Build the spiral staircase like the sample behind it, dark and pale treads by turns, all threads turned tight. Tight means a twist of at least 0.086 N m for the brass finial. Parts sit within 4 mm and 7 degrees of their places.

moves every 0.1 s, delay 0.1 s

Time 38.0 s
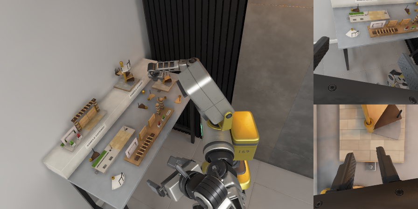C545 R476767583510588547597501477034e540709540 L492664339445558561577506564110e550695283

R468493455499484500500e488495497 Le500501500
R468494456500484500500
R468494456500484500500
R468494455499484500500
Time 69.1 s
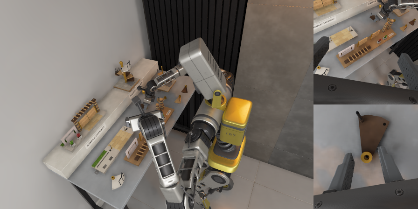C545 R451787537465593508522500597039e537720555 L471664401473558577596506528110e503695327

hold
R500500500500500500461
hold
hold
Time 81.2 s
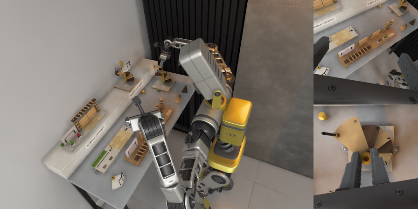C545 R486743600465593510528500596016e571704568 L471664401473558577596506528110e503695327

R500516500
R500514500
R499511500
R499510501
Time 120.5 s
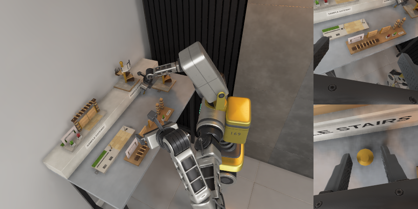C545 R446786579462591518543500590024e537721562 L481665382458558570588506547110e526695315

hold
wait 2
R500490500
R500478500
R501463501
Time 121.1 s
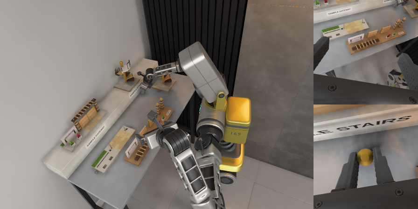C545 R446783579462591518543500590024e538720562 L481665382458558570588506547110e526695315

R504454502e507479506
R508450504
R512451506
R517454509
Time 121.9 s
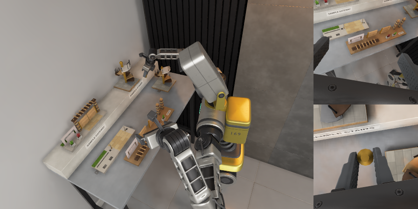C545 R457748585462590518543500590024e549708567 L481665382458558570588506547110e526695315

R540478522
R542483523
R542486522
R537490519
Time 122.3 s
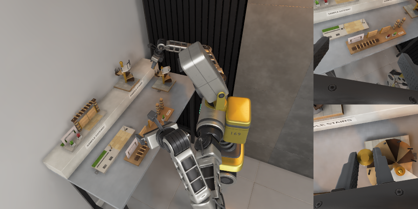C545 R474738594461590518543500590024e564706569 L481665382458558570588506547110e526695315

R529494515
R515497509
R505499503
hold
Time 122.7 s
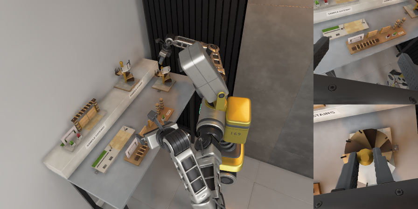C545 R487735600461590518543500590024e574706569 L481665382458558570588506547110e526695315

hold
R500506500
R500511500
R500512501
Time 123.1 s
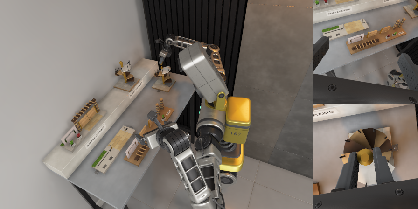C545 R487736600462591518543500590024e574706569 L481665382458558570588506547110e526695315

R500510500
R500508500
R500507500
R500506500
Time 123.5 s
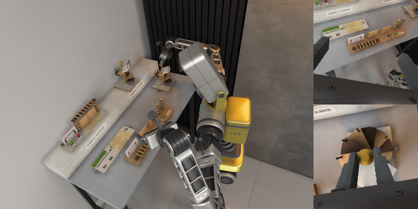C545 R487740600462591518543500590024e575707569 L481665382458558570588506547110e526695315

R500505500500500500520
hold
hold
hold
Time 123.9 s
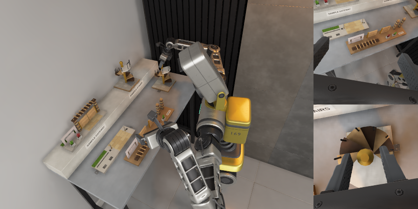C545 R487742600462591518543500590044e575707569 L481665382458558570588506547110e526695315

R500500500500500499500
R500500500498500494500
R500500500495500490500
R499500500494500487500
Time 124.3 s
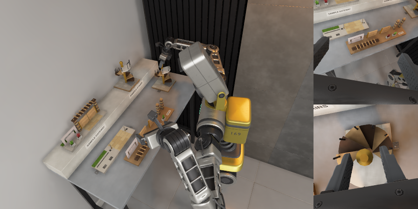C545 R487742600469594515543500590044e571707569 L481665382458558570588506547110e526695315

R500500500494500486500
R501500499494500486500
R501500499494500487500e472492496
R500500500494500487500
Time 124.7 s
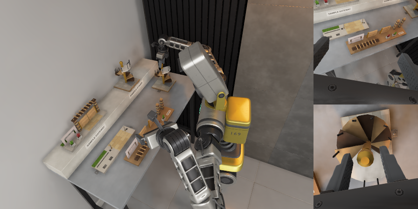C545 R487742600488599505543500590044e558705569 L481665382458558570588506547110e526695315

R500499500495500488500
R500500500497500492500
hold
hold
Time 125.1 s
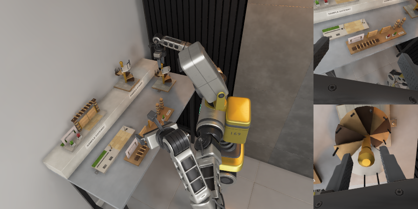C545 R487742600500600500543500590044e549703567 L481665382458558570588506547110e526695315

hold
R500500500500477500489
R500500500500455500500
R500500500500446500500
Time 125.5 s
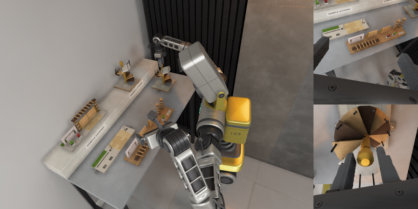C545 R487742600500600500512500599033e549703567 L481665382458558570588506547110e526695315

R500500500500445500500
R500500499500444500500
R500500500500444500500
R500500500500445500500
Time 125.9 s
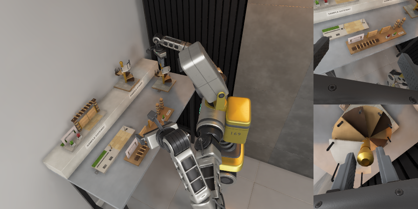C545 R487742600500600500444500583033e549703567 L481665382458558570588506547110e526695315

R500500500500445500500
R500500500500444500500
R500500500500444500500
R500500500500445500500
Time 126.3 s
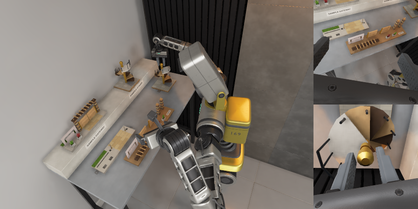C545 R487742600500600500400500506033e549703567 L481665382458558570588506547110e526695315

R500500500500445500500
R500500500500445500500e501496500
R500500500500448500500
R500500500500467500500
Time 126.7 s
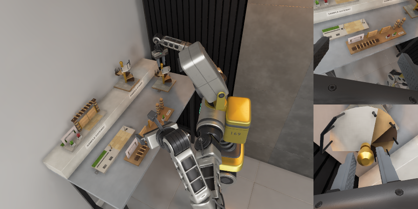C545 R487742600500600500420500440033e550703567 L481664382458558570588506547110e526696315

hold
hold
R500500500500500500485
hold
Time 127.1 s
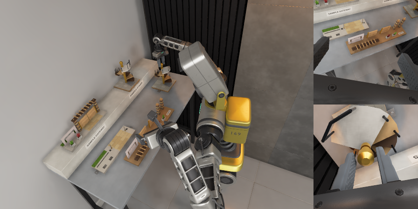C545 R487742600500600500433500426024e550702567 L481665382458558570588506547110e526696315

hold
hold
R500500500500504500500
R500500500500522500490
R500500500500543500500
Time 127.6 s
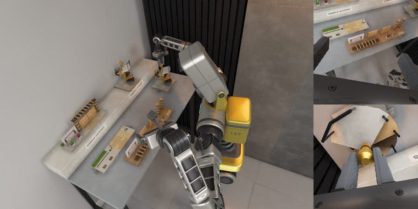C545 R487742600500600500429500430024e550702567 L481665382458558570588506547110e526696315

R500500500500553500500
R500500500500555500500
R500500500500555500500
R500500500500555500500
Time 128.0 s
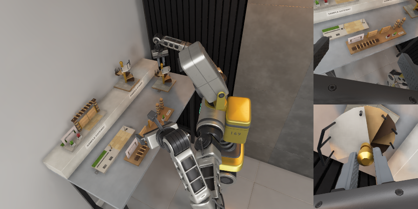C545 R487742600500600500400500498024e550703567 L481665382458558570588506547110e526696315

R500500500500555500500
R500500500500555500500
R499500500500555500500
R499500500500555500500
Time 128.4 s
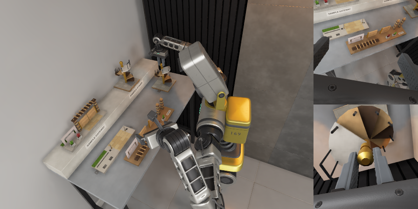C545 R487742600500600500423500564024e550703567 L481665382458558570588506547110e526696315

R499500500500555500500
R499500500500555500500e502497499
R499500500500555500500
R499500500500555500500
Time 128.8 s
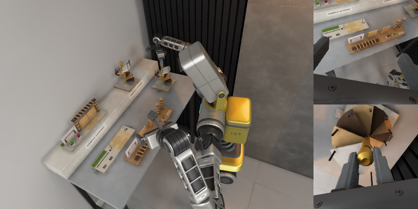C545 R487742600500600500493500600024e550703567 L481665382458558570588506547110e526696315

R499500501500555500500
R499500501500555500500
R499500501501555500500
R499500501501555500500
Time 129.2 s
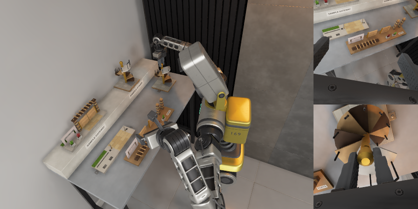C545 R487742600500600500574500567024e549703567 L481665382458558570588506547110e526695315

R499500501500555500500
R499500501501555500500
R499500501501555500500
R500500501501555500500
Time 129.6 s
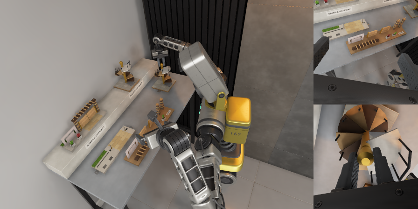C545 R487742600500600500600500503024e549704567 L481665382458558570588506547110e526695315

R500500501501555500500
R500500501500555500500
R500500501500555500500e500496500
R500500501500555500500
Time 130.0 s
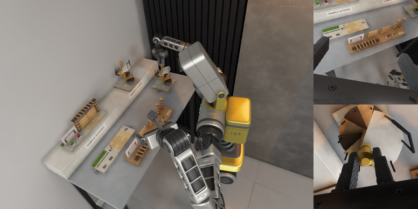C545 R487742600500600500571500430024e549704567 L481665382458558570588506547110e526695315

R500500501500555500500
R500500501500551500500
R500500501500533500500
hold
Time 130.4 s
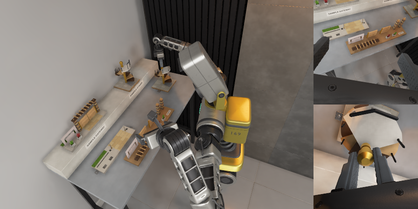C545 R487742600500600500494500400024e549704567 L481665382458558570588506547110e526696315

hold
hold
R500500500500491500510
R500500500500481500509
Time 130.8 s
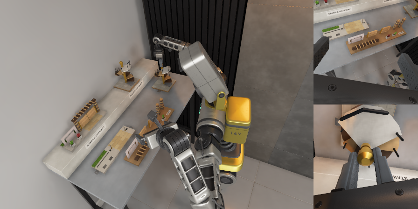C545 R487742600500600500490500400028e549704567 L481665382458558570588506547110e526696315

R500500500500466500500
R500500500500454500500
R500500500500448500500
R500500500500446500500
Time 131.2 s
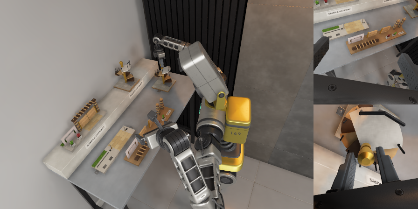C545 R487742600500600500543500410033e549704567 L481665382458558570588506547110e526696315

R500500500500446500500
R500500500500447500500
R500500500500447500500
R500500500500446500500
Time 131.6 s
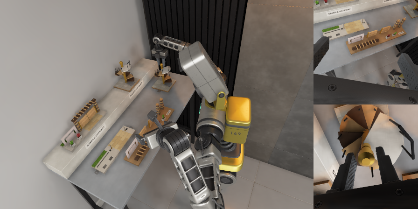C545 R487742600500600500591500458033e549704567 L481665382458558570588506547110e526696315

R500500500500446500500
R500500500500446500500
R500500500500447500500
R500500500500447500500
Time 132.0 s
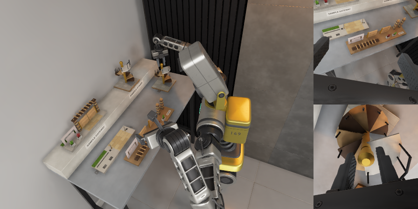C545 R487742600500600500590500544033e549704567 L481665382458558570588506547110e526696315

R500500500500446500500
R500500500500446500500
R500500500500447500500e501495500
R500500500500447500500
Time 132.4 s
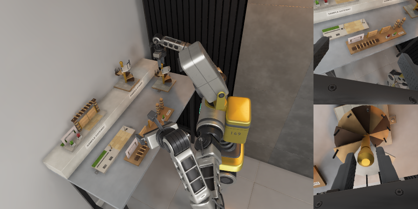C545 R487742600500600500541500591033e549704567 L481665382458558570588506547110e526696315

R500499500500446501500
R500500500500446500500
R500500500500447500500
R500500500500447500500
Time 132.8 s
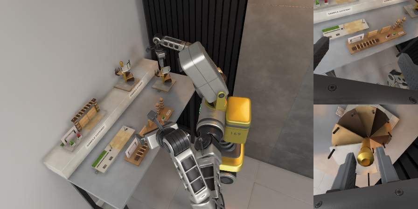C545 R487742600500600501456500590033e550703567 L481665382458558570588506547110e526696315

R501500500500446500500
R501500500500446499500
R500500500500447499500
R499500500500447500500
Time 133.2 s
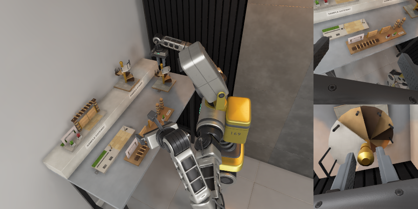C545 R487742600500600500405500532033e550703567 L481665382458558570588506547110e526696315

R500501500500446500500
R500501500500446500500
R500500500500447500500
R500499500500450500500
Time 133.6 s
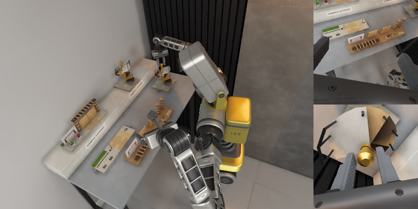C545 R487743600500600501407500464033e550703567 L481665382458558570588506547110e526696315

R500500500500468499500
hold
R500500500
R500500500500500500485
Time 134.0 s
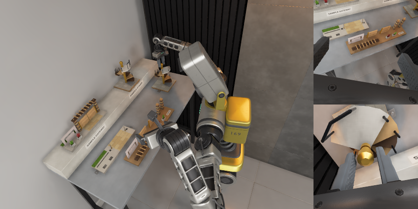C545 R487743600500600500434501425033e549703567 L481665382458558570588506547110e526696315

hold
hold
hold
R500500500500504501500
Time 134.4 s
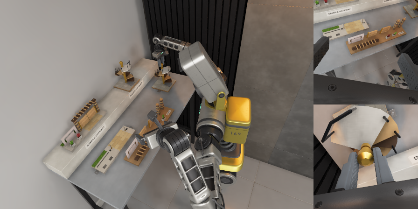C545 R487743600500600500434501425024e549703567 L481665382458558570588506547110e526696315

R500500500500523501500
R500500500500543500490
R500500500499552500500e498497500
R500500500500554500500
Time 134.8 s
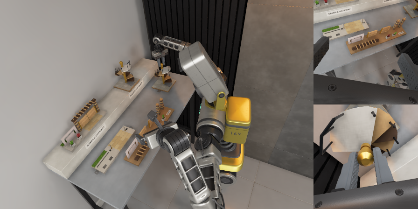C545 R487743600500600501409500459024e550703567 L481665382458558570588506547110e526696315

R500500500500555500500
R500500500500555500500
R500500500500555500500
R500500500500555500500
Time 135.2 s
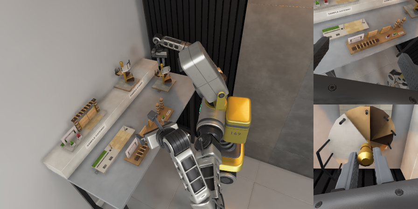C545 R487743600500600500407500537024e550703567 L481665382458558570588506547110e526696315

R500500500500555500500
R499500500500555500500
R499500500500555500500
R499500500500555500500
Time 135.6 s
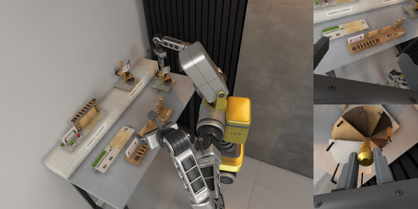C545 R487743600500600500463500593024e549703567 L481665382458558570588506547110e526696315

R499500500500555500500
R499500500500555500500e502497499
R499500501500555500500
R499500501500555500500
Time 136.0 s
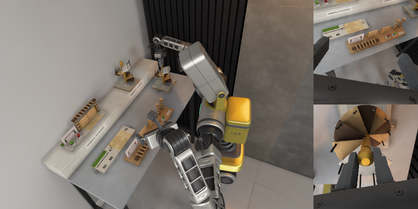C545 R487743600500600500541500591024e550703567 L481665382458558570588506547110e526695315

R499500501501555500500
R499500501501555500500
R500500501501555500500
R500500501501555500500
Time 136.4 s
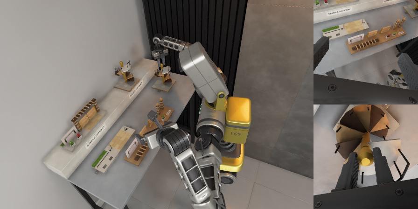C545 R487743600500600500594500533024e549703567 L481665382458558570588506547110e527695315

R500500501500555500500
R500500501500555500500
R500500501500555500500
R500500501500555500500
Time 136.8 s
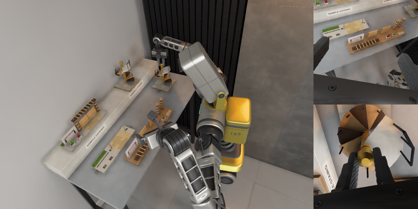C545 R487743600500600500589500455024e550704567 L481665382458558570588506547110e527695315

R500500501500555500500
R500500501500555500500
R500500501500556500500
R500500501500552500500e500497500
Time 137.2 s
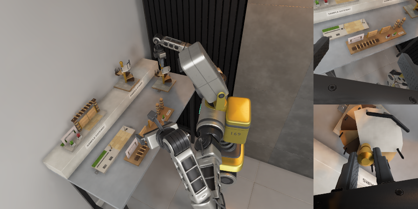C545 R487743600500600500519500402024e549705567 L481665382458558570588506547110e527695315

R500500501500533500500
hold
hold
hold
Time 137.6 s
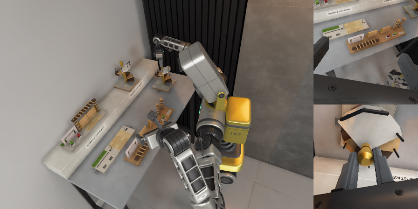C545 R487743600500600500489500401024e550704567 L481665382458558570588506547110e526695315

R500500500500492500510
R500500500500481500509
R500500500500466500500
R500500500500453500500
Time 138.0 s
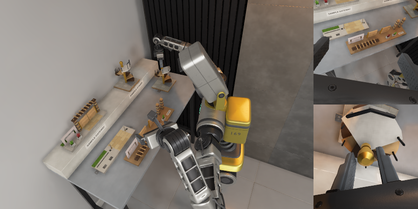C545 R487743600500600500508500400033e550704567 L481665382458558570588506547110e526695315

R500500500500447500500
R500500500500447499500
R500500500500447500500
R500500500500446500500
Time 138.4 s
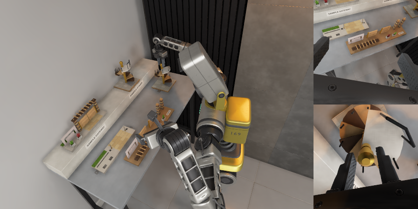C545 R487743600500600500581500441033e549704567 L481665382458558570588506547110e526695315

R500500500500446500500
R500500500500447500500
R500500500500447500500
R500500500500446500500
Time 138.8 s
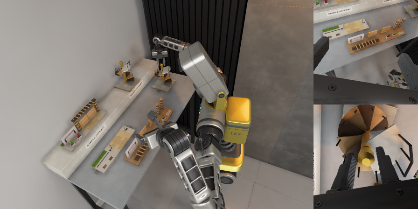C545 R487743600500600500599500516033e549704567 L481665382458558570588506547110e526695315

R500500500500446500500
R500500500500447500500
R500500500500447500500e501496500
R500500500500446500500
